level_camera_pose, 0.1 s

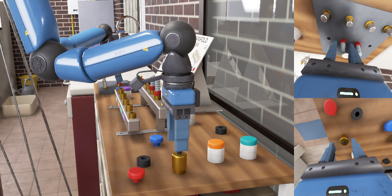R 62 282 712, 0 100 0, -18 0 98, 52. L -138 306 1568, 26 97 5, -18 0 98, 37. Base. Camera 1261, -1 25 97, 100 2 0
R515571428500600500482500598052 L465577642526597505482500598037 B500500500

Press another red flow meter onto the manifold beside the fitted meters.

L465580642526597505481500598000
